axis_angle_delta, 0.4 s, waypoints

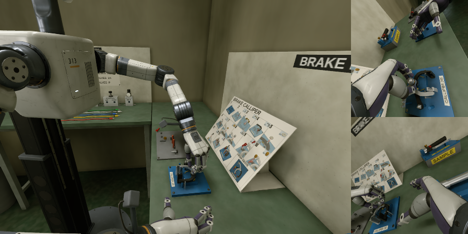R 538 -264 84, 18 91 -36, 98 -20 0, 96, tips 15 -12 123, 21 106 124, 4 106 125, -13 107 122, -28 104 102. L 561 -80 69, -1 0 -100, -61 80 1, 23, tips 15 -28 124, 24 -66 126, 6 -66 126, -10 -40 66, -21 -39 60. Base. Camera 520 -575 474, -6 93 -37, 100 8 2

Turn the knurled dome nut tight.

right position: 0.0 0.0 0.0; index: 0.0 0.0 0.0; ring: 0.0 0.0 0.0
left position: 0.0 -0.1 -0.1; rotation: 0.00 -0.01 1.00 44.2; gripper: 2.3; thumb: 0.0 0.0 0.0; middle: 0.0 0.1 0.0; ring: 0.0 0.0 -0.1; little: -0.1 0.0 0.0
base: 0.0 0.0 0.0
